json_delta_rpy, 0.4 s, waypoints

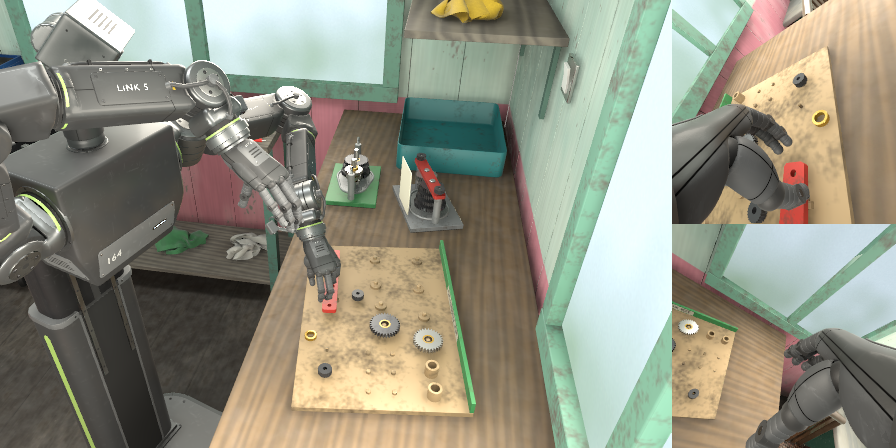R 425 8 416, 0 0 -100, 100 0 0, 81, tips 13 -10 103, 18 89 104, 3 90 105, -11 90 102, -24 88 86. L 387 216 75, 0 0 -100, -82 57 0, 41, tips 13 -12 104, 20 -67 105, 6 -66 105, -8 -33 55, -18 -32 50. Base. Camera 836 -567 883, -38 73 -57, 89 46 0

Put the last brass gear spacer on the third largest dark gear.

{"right": {"position": {"x": 0.1, "y": -0.1, "z": 0.0}, "rotation": {"roll": 0.1, "pitch": 0.0, "yaw": 0.0}}, "left": {"position": {"x": 24.0, "y": -78.3, "z": -16.3}, "rotation": {"roll": 0.1, "pitch": -0.1, "yaw": -8.0}, "thumb": {"thumb_x": 0.0, "thumb_y": -1.5, "thumb_z": 0.0}, "index": {"index_x": 0.0, "index_y": 0.6, "index_z": -0.1}, "middle": {"middle_x": 0.0, "middle_y": 1.0, "middle_z": 0.0}, "ring": {"ring_x": -0.1, "ring_y": 0.3, "ring_z": -0.6}, "little": {"little_x": -0.5, "little_y": -0.1, "little_z": -0.7}}, "base": {"forward": 0.1, "left": 0.0, "turn_left": 0.0}}
